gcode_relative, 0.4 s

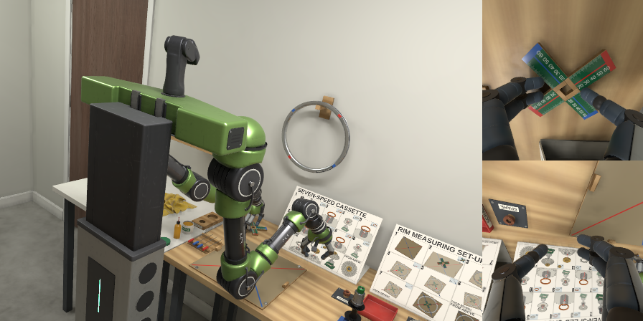R 545 -338 153, 36 12 -93, -31 95 0, 45, tips 0 -32 145, 12 30 147, -12 30 147. L 766 84 2, 1 0 -100, 100 -2 1, 51, tips 0 34 133, 12 -34 134, -12 -34 134. Base. Camera -751 -784 914, 79 52 -31, 59 -79 16

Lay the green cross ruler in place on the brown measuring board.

T1 G91 G1 X0.0 Y0.0 Z0.0 A0.0 B0.0 C0.0 S44.5
T2 G91 G1 X-3.7 Y-2.6 Z30.0 A0.0 B0.0 C0.0 S33.2
T2 M100 (thumb) 0.0 -1.3 -1.1
T2 M100 (index) 0.0 1.1 -1.0
T2 M100 (middle) 0.0 1.5 -0.7
